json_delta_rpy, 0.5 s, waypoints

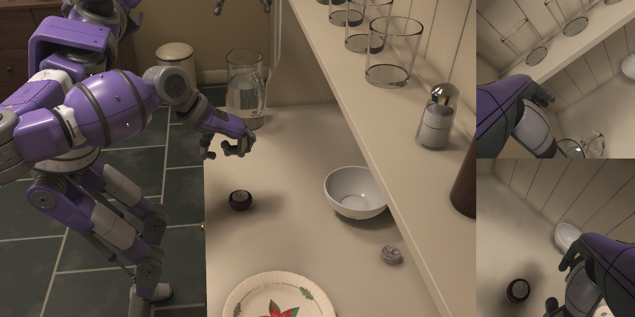R 355 -327 165, -1 0 -100, 99 12 -1, 28, tips 16 17 108, 16 76 107, 6 44 74, -10 40 66. L 420 -16 365, 0 0 -100, -100 0 0, 96, tips 15 12 123, 21 -106 124, 4 -106 125, -13 -107 122. Camera 346 -1070 743, 3 79 -62, 100 -7 -4

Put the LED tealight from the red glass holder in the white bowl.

{"right": {"position": {"x": 27.1, "y": 25.2, "z": -110.8}, "rotation": {"roll": 0.0, "pitch": -0.4, "yaw": 3.0}, "grip": 0.28, "thumb": {"thumb_x": 0.1, "thumb_y": 0.5, "thumb_z": -1.8}, "index": {"index_x": -0.7, "index_y": 0.7, "index_z": -0.2}, "middle": {"middle_x": 0.0, "middle_y": 0.0, "middle_z": 0.3}, "ring": {"ring_x": 0.0, "ring_y": 0.0, "ring_z": 0.3}}, "left": {"position": {"x": 0.4, "y": -0.3, "z": -0.1}, "rotation": {"roll": 0.0, "pitch": 0.1, "yaw": 0.0}}}
